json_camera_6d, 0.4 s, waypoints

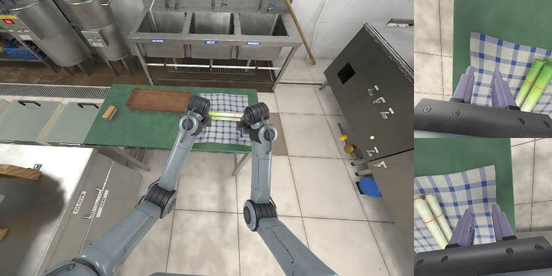R 174 -19 691, -1 32 95, -8 94 -32, 32. L -24 -34 700, 2 40 92, 7 -92 39, 32. Base. Camera 690, 0 -45 -89
{"right": {"position": [0.174, -0.019, 0.691], "rotation": [0.997, 0.076, -0.013, -0.076, 0.944, -0.322], "gripper": 0.032}, "left": {"position": [-0.024, -0.034, 0.700], "rotation": [-0.997, -0.054, 0.050, 0.069, -0.916, 0.395], "gripper": 0.032}, "base": [0.000, 0.000, 0.000]}

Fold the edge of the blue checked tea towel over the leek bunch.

{"right": {"position": [0.181, -0.024, 0.691], "rotation": [0.997, 0.077, -0.011, -0.076, 0.947, -0.313], "gripper": 0.032}, "left": {"position": [-0.018, -0.039, 0.700], "rotation": [-0.997, -0.050, 0.053, 0.067, -0.914, 0.400], "gripper": 0.032}, "base": [0.002, -0.002, -0.004]}
